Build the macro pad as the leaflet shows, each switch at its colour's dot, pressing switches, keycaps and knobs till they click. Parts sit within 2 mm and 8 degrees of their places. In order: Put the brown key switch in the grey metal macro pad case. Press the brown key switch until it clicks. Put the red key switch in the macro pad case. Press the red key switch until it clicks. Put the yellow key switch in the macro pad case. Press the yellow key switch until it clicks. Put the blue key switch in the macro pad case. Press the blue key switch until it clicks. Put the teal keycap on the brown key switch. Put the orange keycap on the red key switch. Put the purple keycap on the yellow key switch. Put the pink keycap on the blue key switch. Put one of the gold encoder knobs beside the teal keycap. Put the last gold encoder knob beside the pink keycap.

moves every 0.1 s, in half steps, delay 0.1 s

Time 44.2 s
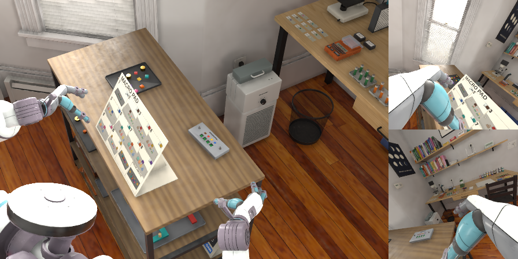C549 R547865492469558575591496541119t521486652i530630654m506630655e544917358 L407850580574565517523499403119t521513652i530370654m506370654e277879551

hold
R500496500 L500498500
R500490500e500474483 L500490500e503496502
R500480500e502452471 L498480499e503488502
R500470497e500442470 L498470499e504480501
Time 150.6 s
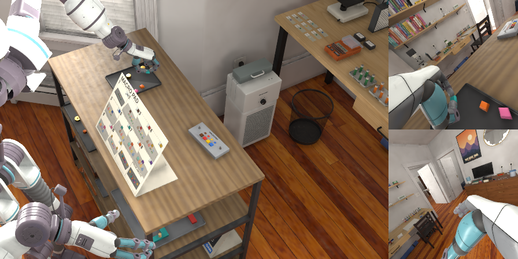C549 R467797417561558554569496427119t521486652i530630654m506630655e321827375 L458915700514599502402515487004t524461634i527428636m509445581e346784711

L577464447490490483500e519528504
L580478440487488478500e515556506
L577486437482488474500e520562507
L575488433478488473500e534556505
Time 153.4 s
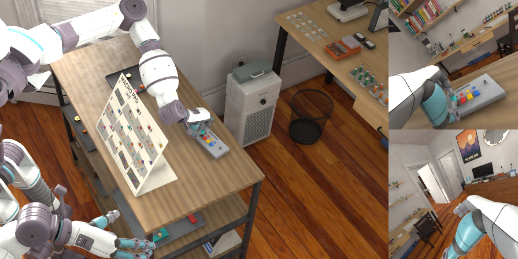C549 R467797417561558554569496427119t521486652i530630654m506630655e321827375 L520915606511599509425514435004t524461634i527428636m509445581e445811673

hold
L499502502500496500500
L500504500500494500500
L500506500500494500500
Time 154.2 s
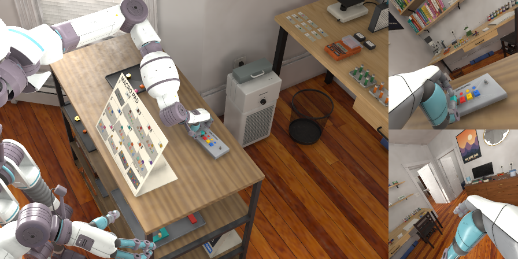C549 R467797417561558554569496427119t521486652i530630654m506630655e321827375 L520917606510599510429514431004t524461634i527428636m509445581e446812672

L500506500
L500508500
L500508500
hold
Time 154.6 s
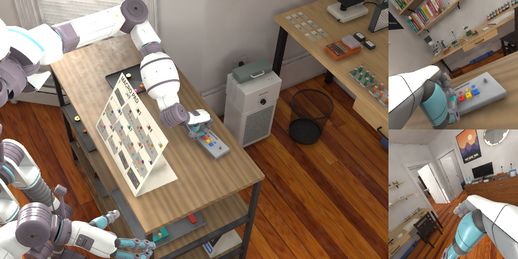C549 R467797417561558554569496427119t521486652i530630654m506630655e321827375 L520918606510599510429514431004t524461633i527428636m509445581e447813671

hold
hold
L500504500
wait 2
L500508500t501493498i501507497
L500512500t502490496i502510495
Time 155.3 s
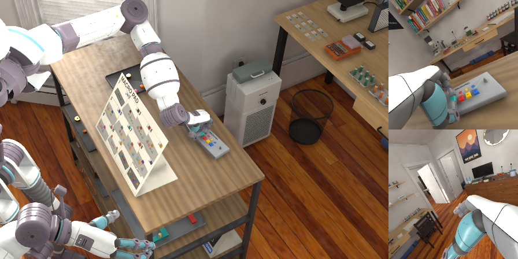C549 R467797417561558554569496427119t521486652i530630654m506630655e321827375 L520918606510599510429514431004t524460633i527428636m509445581e447813671

L500516500t502489495i502511494m500500499
L500520500m500500498
L502522501t502489496
hold
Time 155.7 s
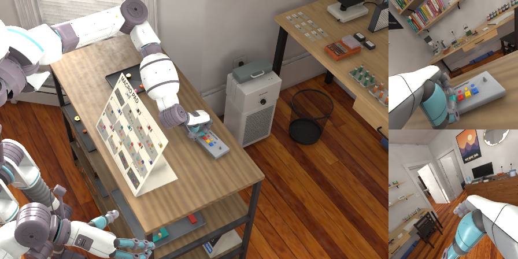C549 R466797417561558554569496427119t521486652i530630654m506630655e321827375 L519919606511599510429514431004t523460632i527427636m509445580e447813671

L502520501
hold
hold
hold
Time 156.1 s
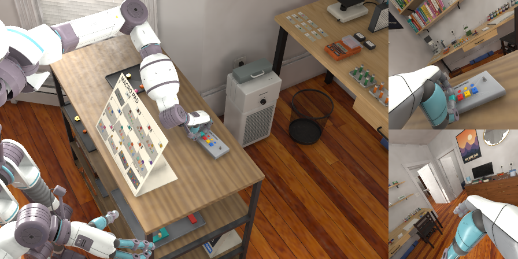C549 R467797417561558554569496427119t521486652i530630654m506630655e321827375 L520920606511599510429514431003t523459631i527427635m509445579e447814671

hold
hold
L500510503
L500504503
L502500501e501492498
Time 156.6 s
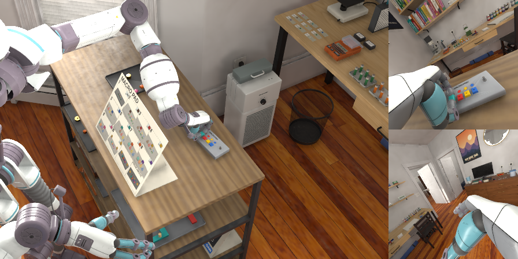C549 R467797417561558554569496427119t521486652i530630654m506630655e321827375 L520920606511599510428514432002t523458631i527427635m509445579e447814671

L502496501
L502494501
L500496500
hold
hold
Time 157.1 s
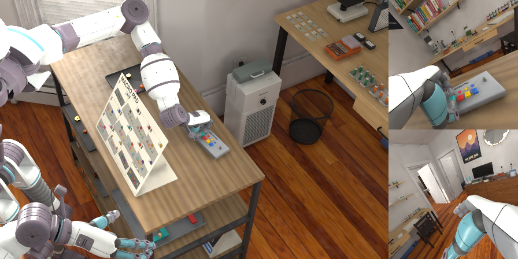C549 R467797417561558554569496427119t521486652i530630654m506630655e321827375 L520919606510599510428514432003t523459633i527428636m509445579e447813671

hold
hold
hold
Lt501495498i501505497
Lt500500499i500501500
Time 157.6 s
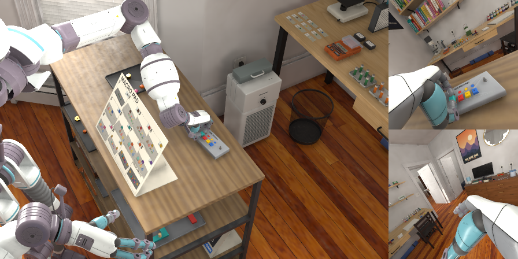C549 R467797417561558554569496427119t521486652i530630654m506630655e321827375 L520919606510599510428514432003t523459633i527428636m509445579e447813671

Lt500501500i500499500
hold
Lt500501500i500498500
L499500502i500498500
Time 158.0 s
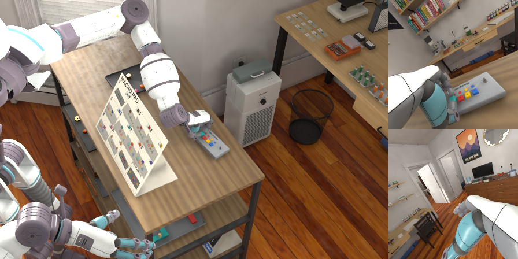C549 R467797417561558554569496427119t521486652i530630654m506630655e321827375 L520918606510599510429514431005t523461633i527427636m509445579e447813671

Lt500505500i499495500m500500501
Lt501508501i499491499m500501506
Lt501505500m500502509
Lt501501500m500501509
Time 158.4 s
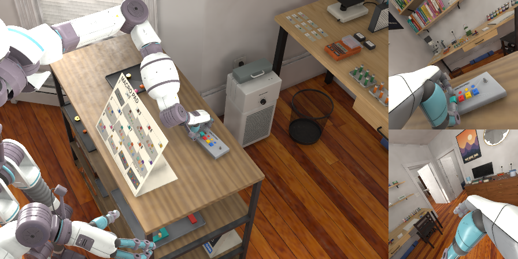C549 R467797417561558554569496427119t521486652i530630654m506630655e321827375 L520918606510599510429514431014t524467634i526419635m509446583e447812671

Lm500500507
hold
hold
Lm499499501
L500494500
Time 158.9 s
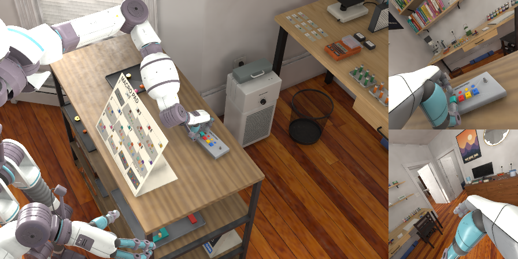C549 R467797417561558554569496427119t521486652i530630654m506630655e321827375 L520918606510599510429514431015t524467633i526417635m509446592e447812671

L500482500m500500501
L498464503
L491446508
L479442524494498501500e465472541
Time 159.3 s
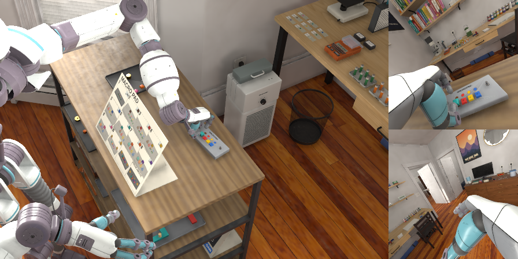C549 R467797417561558554569496427119t521486652i530630654m506630655e321827375 L519913607510599510429514431015t524467633i526417635m509446593e446811672

L460450550487498500500e434472568
L447468571478498499500e400480590
L442484581468498499500e376488597
L443490583464496498500
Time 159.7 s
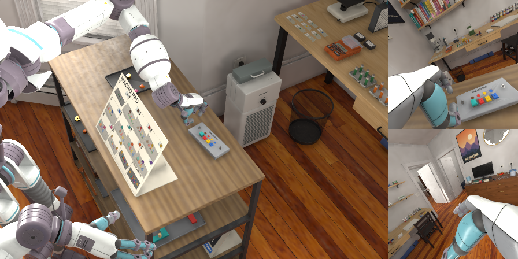C549 R467797417561558554569496428119t521486652i530630654m506630655e321827375 L511904617511599499430507429015t524467633i526417635m509446593e432806686

L443500580462496497500
L444504575462496494500
L441504579462496491500
L436504582466494489500e350488551
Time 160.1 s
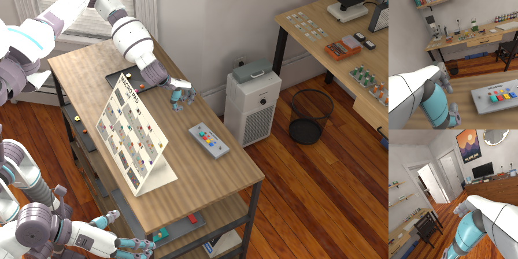C549 R467797417561558554569496427119t521486652i530630654m506630655e321827375 L499904632514595473432489428015t524467633i526417635m509446593e404804703

L429506589474492488500e351490539
L427506588484492491500e365490527
L427506585499490494500e388488516
L427504578512490501500e411486509
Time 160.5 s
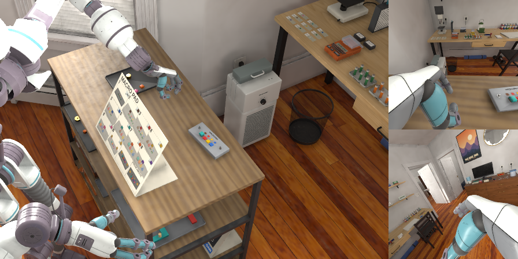C549 R467797417561558554569496428119t521486652i530630654m506630655e321827375 L485904650523589459435483426015t524467633i526417635m509446593e374802711

L425508574523490510500e435484504
L430508570528492516500e457482501
L432508564530492520500e473482500
L429512562529492524500e483482500
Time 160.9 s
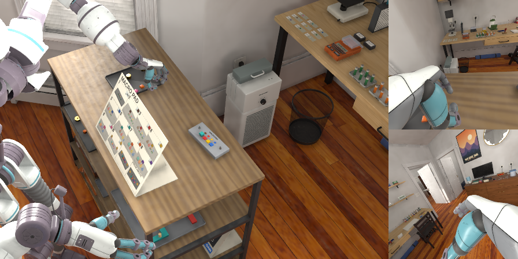C549 R467797417561558554569496427119t521486652i530630654m506630655e321827375 L469906666519595476441491420015t524467633i526417635m509446593e358798713

L427516561528494526500e488482499
L428526553524496525500e493484500
L432540544517496520500e498490499
L448546529509496514500
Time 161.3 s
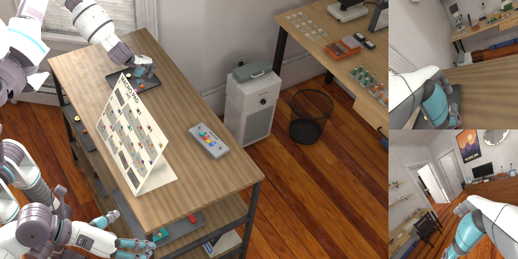C549 R467797417561558554569496427119t521486652i530630654m506630655e321827375 L453910679503600494445496417015t524467633i526417635m509446593e354794713

L471546516504498508500
L489536504
L497522500502500501500
L500512500
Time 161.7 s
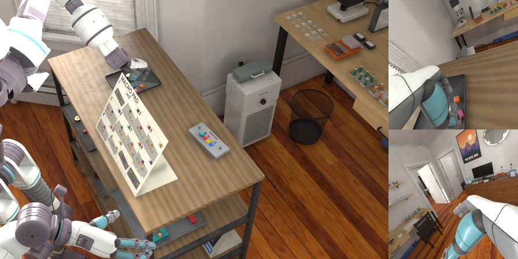C549 R467797417561558554569496427119t521486652i530630654m506630655e321827375 L447919682499600497446496416015t524467633i526417635m509446593e356794713

hold
hold
hold
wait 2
L504500505t500497500i500503500
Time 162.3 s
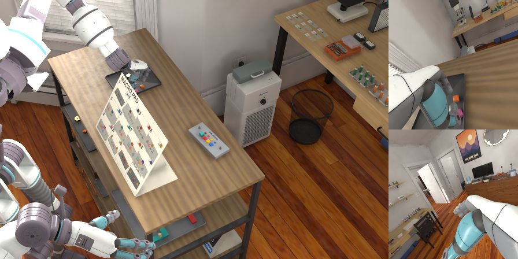C549 R467797417561558554569496427119t521486652i530630654m506630655e321827375 L447920682498600497446497416015t524467633i526417635m509446593e358794713

L509502512500498500500t500493500i501507500
L510512513t500490500i501509500
L508520509t500500499i500500499m500500499
L504518505t500500499i500501499m500500496
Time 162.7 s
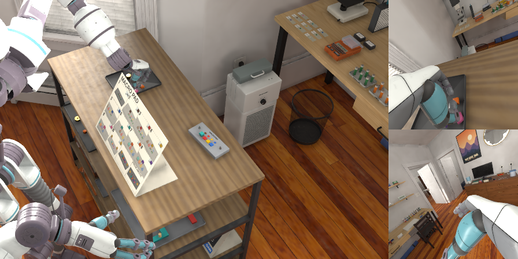C549 R467797417561558554569496427119t521486652i530630654m506630655e321827375 L449921684498600497447496415004t524459633i527424635m509446593e359795713

L500512503t500504500i500503500m499500500
L498508499t500498501i500504501m500500501
L498504499t500496501i500503501m500500502
L500502500t500495500
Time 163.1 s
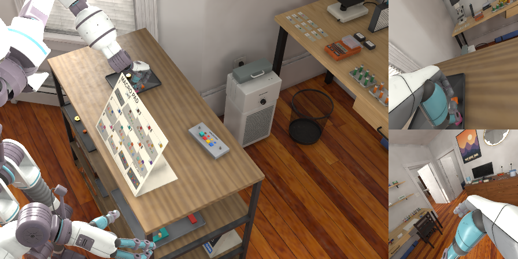C549 R467797417561558554569496427119t521486652i530630654m506630655e321827375 L449924684498600497447497415005t524462633i527426635m508446592e361795713

L502502501t500499499i500502499
L507502508t500498498i501504498m500500497
L511502516m500501496
L514500521m500500496
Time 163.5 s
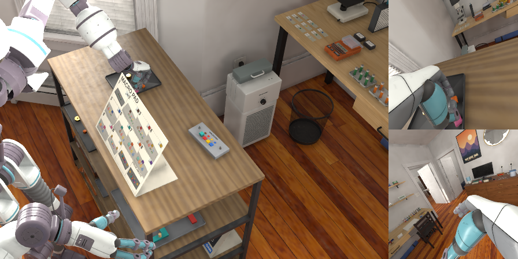C549 R467797417561558554569496427119t521486652i530630654m506630655e321827375 L450924685498600497447497415002t524459633i527427635m509446591e361795713

L516500522m500500496
L516500519t500496499i500503499m500500496e497506500
L511500516t500497499i500502499m500500498
L502490507504502498500t500499500i500501500m500500501
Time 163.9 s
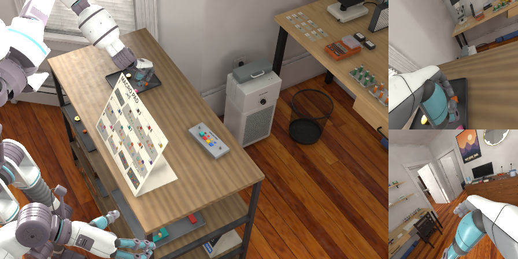C549 R467797417561558554569496427119t521486652i530630654m506630655e321827375 L453924689498600497447496415002t524459633i527428635m509446586e362796712

L495480496505504496500t500501500i500499500m500500503
L485478486509506494500
L479480482512508491500t500502500i500497500
L482490484510506493500t500505500i499494500m500500503
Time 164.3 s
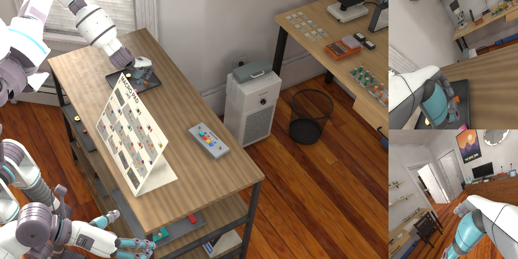C549 R467797417561558554569496427119t521486652i530630654m506630655e321827375 L452920689501600502444502417003t524460633i527427635m509446588e359795713

L492500491505504496500t500506500i499493500m500500504
L500504497t500503500
Lm500499502
L500500500500500500500i500499500
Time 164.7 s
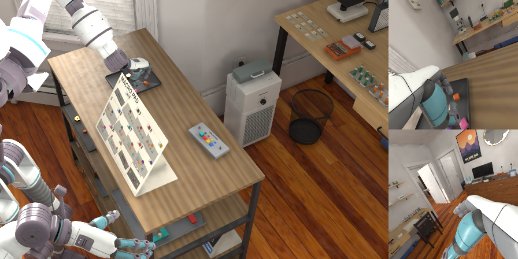C549 R467797417561558554569496427119t521486652i530630654m506630655e321827375 L450920687504600505442507419011t524465633i526420635m509446592e358795713

hold
hold
hold
hold
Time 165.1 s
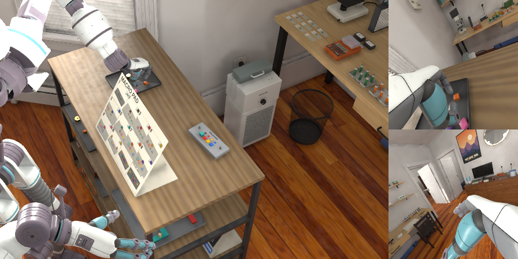C549 R467797417561558554569496427119t521486652i530630654m506630655e321827375 L450919687504600506442507419012t524464633i526419635m509446593e358795713

L508502509
L515504516
L517514518
L512526514t500499500i500501500
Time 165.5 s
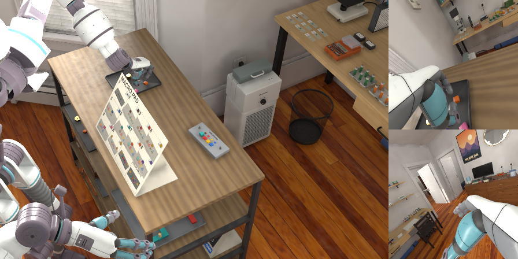C549 R467797417561558554569496427119t521486652i530630654m506630655e321827375 L452920689504600505442507419012t524464633i526419635m509446593e358795713

L507526508t500495500i500505500
L503520502
Li500505500
Li500505500
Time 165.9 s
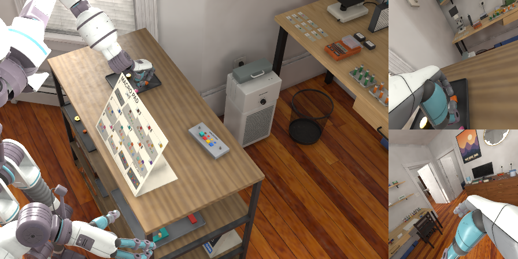C549 R467797417561558554569496427119t521486652i530630654m506630655e321827375 L453925691504600505442507419005t524460633i526424635m509446593e363796712

L499500502t500498500i500505500
Lt500497500i500505500
Lt500500499i500501499
L500502500t501498498i501503498m500500496
hold
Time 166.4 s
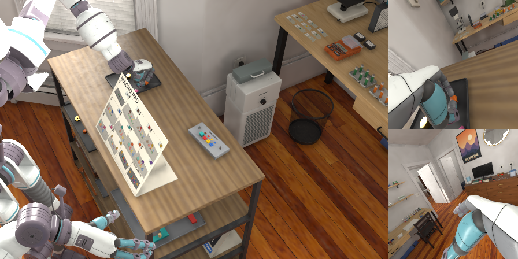C549 R467797417561558554569496427119t521486652i530630654m506630655e321827375 L453925691504600506442507419003t524460634i527427636m509446593e363796712

Lt501496499i501504499m500500496
Lm500500496
Lm500500496
Li500504498m500500496
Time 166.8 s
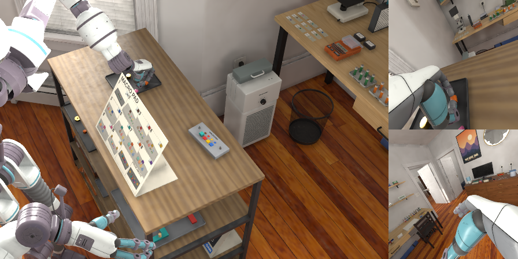C549 R467797417561558554569496427119t521486652i530630654m506630655e321827375 L453925691504600506442507419003t524460633i527427636m509445587e363796712

hold
L500500500m500500497
L500490500
L502476501
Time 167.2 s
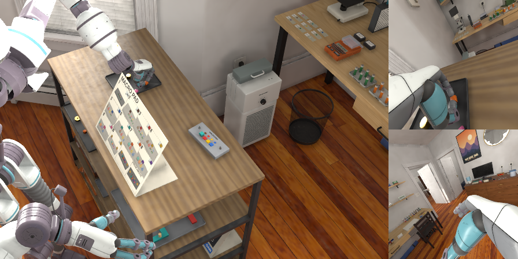C549 R467797417561558554569496427119t521486652i530630654m506630655e321827375 L453925691504600506442507419003t524460633i527427636m509445583e363796712

L507456498e470496500
L514442491
L538440476496502495500
L559448461491502488500
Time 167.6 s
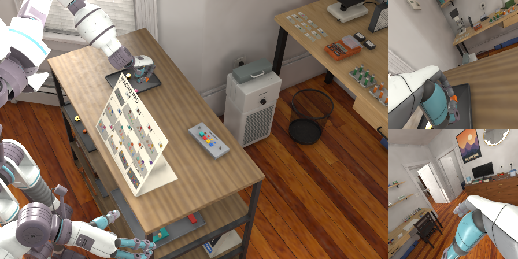C549 R467797417561558554569496427119t521486652i530630654m506630655e321827375 L455917690504600505442507419003t524460633i527427636m509445582e358795713

L574464448486504482500
L576476445480506477500e514520501
L569486444475508474500
L563488445472508474500
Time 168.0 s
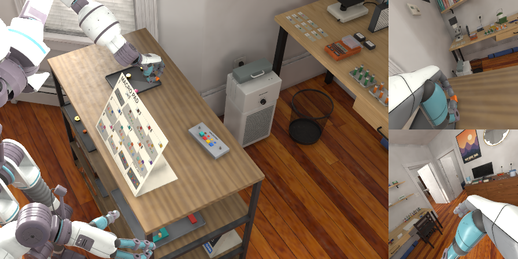C549 R467797417561558554569496427119t521486652i530630654m506630655e321827375 L469908679516599495441506420003t524460633i527427636m509445582e360797713

L560492440471508476500
L565492433471508478500
L568494429475508484500
L570494423480510490500
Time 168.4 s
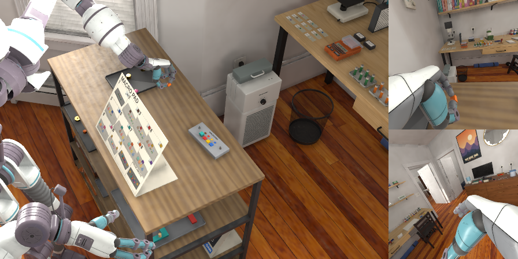C549 R467797417561558554569496427119t521486652i530630654m506630655e321827375 L483906666531592475437500422003t524460633i527427636m509445582e365800712

L571494418488510496500
L568494416494508501500
L566494412501508508500
L564492411510508513500
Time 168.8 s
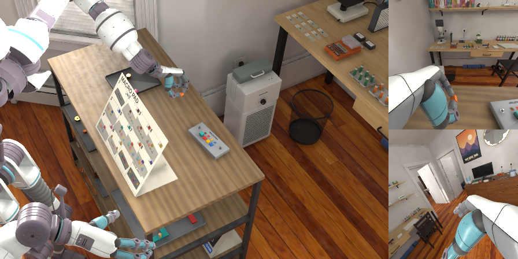C549 R467797417561558554569496427119t521486652i530630654m506630655e321827375 L498904648532588464432495427003t524460633i527427636m509445582e382802710

L561492408520506517500
L556494407527506518500
L552496409531506518500e641500431
L549500411534504518500e641496421
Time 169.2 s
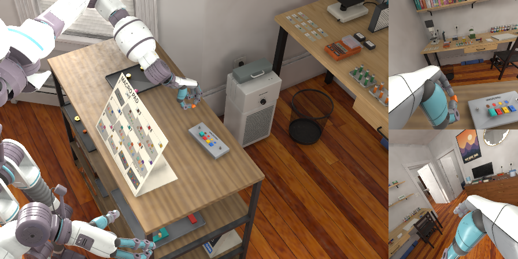C549 R467797417561558554569496427119t521486652i530630654m506630655e321827375 L511903630520594474429496430003t524460633i527427636m509445582e407805702

L548500406535504516500
L540514403532502517500
L536526412524502511500
L525542429518502506500
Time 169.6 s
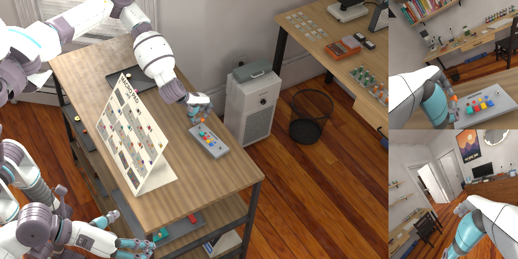C549 R467797417561558554569496427119t521486652i530630654m506630655e321827375 L519904614509599493427502432003t524460633i527427636m509445582e436805683

L511548458510502503500e553514442
L503540482
L501528498
L499518502
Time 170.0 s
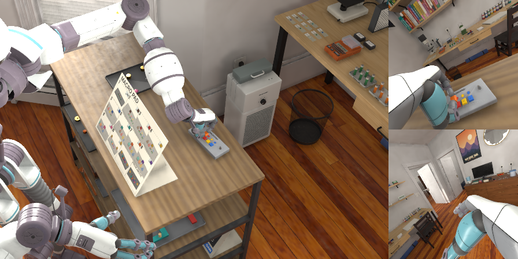C549 R467797417561558554569496427119t521486652i530630654m506630655e321827375 L523913601505600505426507433003t524460633i527427636m509445582e448808670

L500506500
hold
hold
hold
